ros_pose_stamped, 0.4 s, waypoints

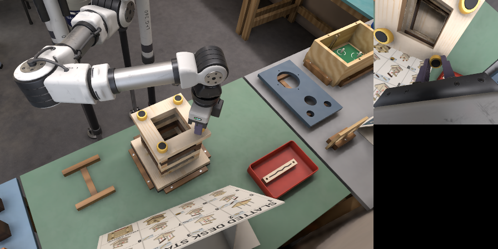R 664 47 216, 0 1 -100, -64 77 0, 28. Base. Camera 980 -242 841, -45 34 -83, 53 84 6
pose: {position: {x: 0.6642, y: 0.0465, z: 0.2155}, orientation: {x: -0.339, y: 0.941, z: 0.002, w: 0.001}}
gripper: {position: 0.0282}
base: {forward: 0.0000, left: 0.0000, turn_left: 0.000}

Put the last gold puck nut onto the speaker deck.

pose: {position: {x: 0.6642, y: 0.0465, z: 0.2115}, orientation: {x: -0.339, y: 0.941, z: 0.003, w: 0.002}}
gripper: {position: 0.0003}
base: {forward: -0.0002, left: 0.0002, turn_left: 0.000}
